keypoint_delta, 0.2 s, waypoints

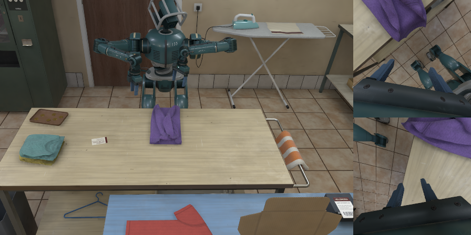R -231 1046 1683, -8 100 -5, 51 0 -86, 45. L 48 1057 1838, -13 99 -11, -65 0 76, 90. Base. Camera 2050, 2 59 81, 100 -3 0

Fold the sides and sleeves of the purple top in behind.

R501498504499500498500500499 L499499503501500499502499500 B465502499
